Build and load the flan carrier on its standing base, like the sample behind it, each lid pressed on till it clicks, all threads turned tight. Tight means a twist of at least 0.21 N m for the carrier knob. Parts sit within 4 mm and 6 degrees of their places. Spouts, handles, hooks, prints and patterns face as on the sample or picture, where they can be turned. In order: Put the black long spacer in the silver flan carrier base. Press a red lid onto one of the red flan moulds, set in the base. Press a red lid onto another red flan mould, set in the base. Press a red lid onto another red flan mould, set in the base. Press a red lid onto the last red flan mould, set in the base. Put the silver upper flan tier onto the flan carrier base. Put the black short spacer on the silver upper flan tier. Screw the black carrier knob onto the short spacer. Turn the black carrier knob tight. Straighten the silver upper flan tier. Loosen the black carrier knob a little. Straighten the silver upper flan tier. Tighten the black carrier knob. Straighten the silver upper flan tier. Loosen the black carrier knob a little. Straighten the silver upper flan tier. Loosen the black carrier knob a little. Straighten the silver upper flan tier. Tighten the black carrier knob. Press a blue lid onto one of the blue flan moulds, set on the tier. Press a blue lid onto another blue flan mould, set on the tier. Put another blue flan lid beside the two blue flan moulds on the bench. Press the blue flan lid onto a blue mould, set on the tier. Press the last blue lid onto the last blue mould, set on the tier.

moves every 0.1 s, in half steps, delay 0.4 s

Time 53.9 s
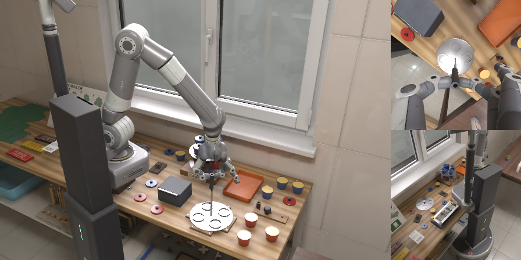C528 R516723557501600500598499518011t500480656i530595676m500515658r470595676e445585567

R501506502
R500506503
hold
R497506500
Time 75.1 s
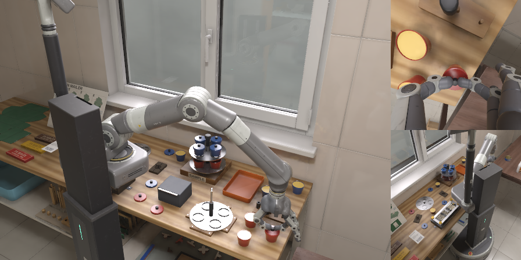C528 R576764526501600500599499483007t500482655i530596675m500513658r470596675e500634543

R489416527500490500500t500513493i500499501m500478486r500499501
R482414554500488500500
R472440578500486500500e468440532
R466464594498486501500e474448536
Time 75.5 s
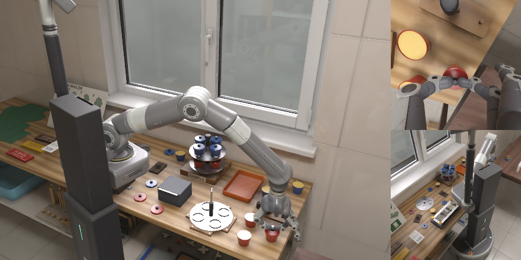C528 R575763526500600500599500483007t500483656i530595676m500513659r470595676e499633543

R462478600500486503500e479458539
R453488596501486502500
R441494590501486502500
R426492576500486500500
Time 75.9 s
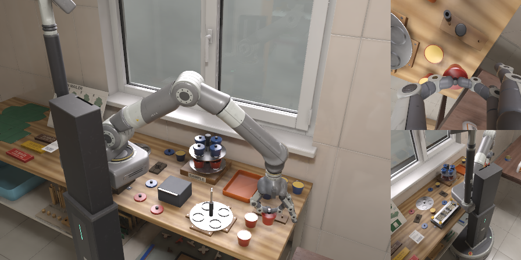C528 R572748537501600500600499492007t500483657i530595676m500513659r470595676e492620549

R413492561500486500500
R403492546501486502500
R398492532501486502500
R396494522501486502500
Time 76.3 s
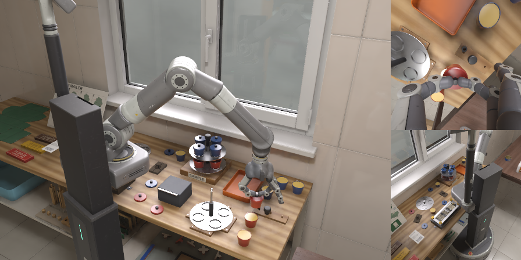C528 R561745558500600499600500503007t500483657i530595677m500513659r470595677e486610558

R393494514501486502500
R394494506501486502500
R401494501500486503500
R427496500500490503500
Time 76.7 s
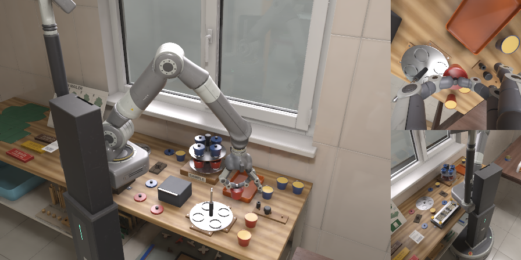C528 R541743569501600499599499514007t500483657i530595677m500513659r470595677e475599563

R457498501
R483500500501498502500
hold
R500500500
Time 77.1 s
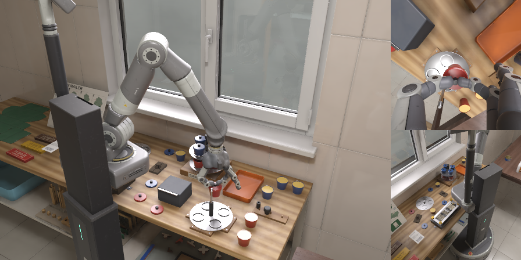C528 R518742571501600499597499525007t500483657i530594677m500513659r470594677e461591565

hold
hold
hold
R502520499500500503500
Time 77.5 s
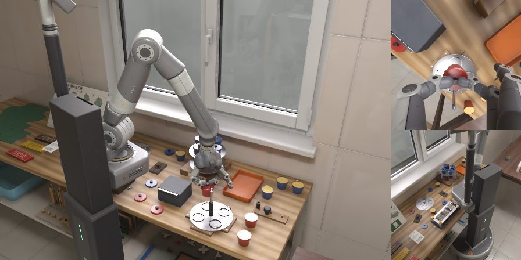C528 R512742571501600500596499527007t500483657i530594677m500513659r470594677e458589565

R502542499
R504556499
R503560500
R498548501
R500532500
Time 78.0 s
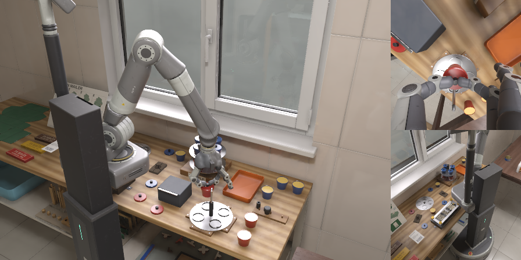C528 R512743571500600500596500527007t500483657i530594677m500513659r470594677e460591565

R500520500
R500516500
R500508500
hold
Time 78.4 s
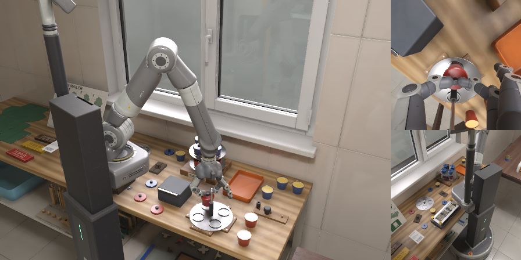C528 R512756571499600500596501527007t500483657i530594677m500513659r470594677e472597564

hold
R498502501
Rt500510495m500483490
Rt500503498m500494497
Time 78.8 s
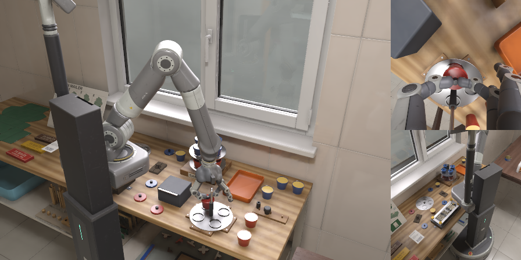C528 R513759571499600500596501527007t500483657i530594677m500513659r470594677e475599564

R500500500t500499500m500501500
Rt500498500m500502500
R500496500t500497500m500503500
R500482500t500496500m500504500e483490490
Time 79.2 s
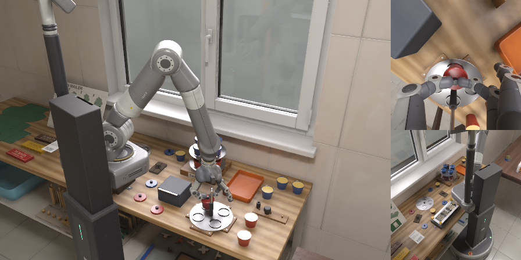C528 R512759571500600500596500527007t500483657i530594677m500513659r470594677e475599565

R500464500t500494500i500515492m500507500r500515492
R500434500t500496501i500520488r500520488
R500408500i500521487m500504501r500521487
R500394500i500516489r500516489
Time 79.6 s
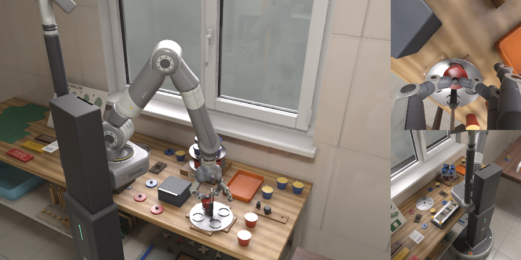C528 R512758571499600500596501527012t500480657i530594677m500516659r470594677e474599565

R500392500i500511492r500511492
R500394500i500506495r500506495
R500394503i500503497r500503497
R496392505
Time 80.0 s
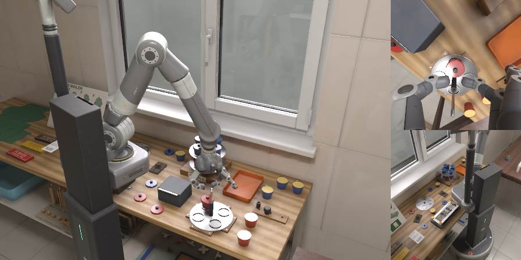C528 R512742571500600500596500527023t500475658i530616664m500522660r470616664e462591564

R492394510501498502500i500502498r500502498
R480398521i500504496r500504496
R471406535501498502500
R455428554
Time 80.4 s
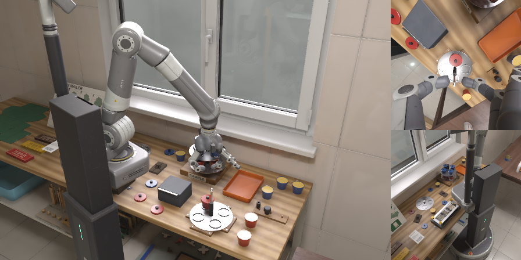C528 R512719571500600500596500527023t500475658i530623659m500522660r470623659e441584570

R440454568500496503500
R432484577e425506535
R430506578501498502500
R434520573501498502500
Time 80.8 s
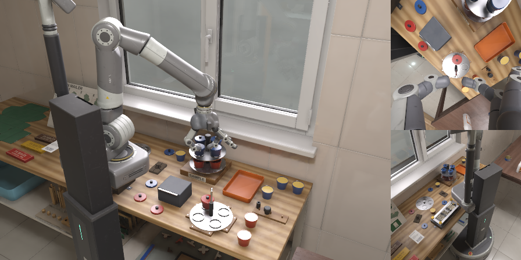C528 R507697577501600500596499528023t500475658i530622660m500522660r470622660e422581578

R438528568
R443530562501498502500e474504484
R450528557e487500468
R451528556e493498469
